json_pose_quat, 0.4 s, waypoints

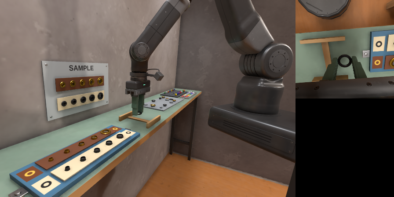R 303 380 63, 0 -1 -100, -52 85 -1, 32. Base. Camera -217 654 244, 83 -51 -22, -51 -86 5
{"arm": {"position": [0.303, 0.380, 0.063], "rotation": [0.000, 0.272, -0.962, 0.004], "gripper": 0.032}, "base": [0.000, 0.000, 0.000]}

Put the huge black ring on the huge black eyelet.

{"arm": {"position": [0.232, 0.464, 0.061], "rotation": [0.001, 0.272, -0.962, 0.000], "gripper": 0.023}}
